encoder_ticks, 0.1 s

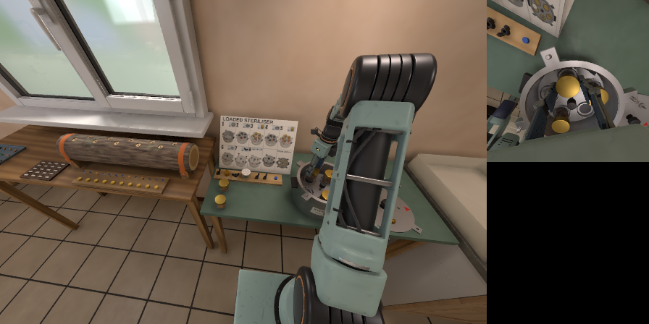R joints 7 38 -11 93 9 50 -62, 548 -136 149, 0 0 -100, 65 -76 0, 50. Torso joints 366. Base. Camera 1 144 724, 70 7 -71, 11 -99 0
2125,2476,1922,3103,2147,2623,1344,50,366,0,0,2048

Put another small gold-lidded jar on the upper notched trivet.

2127,2487,1925,3109,2150,2603,1343,41,366,0,0,2048
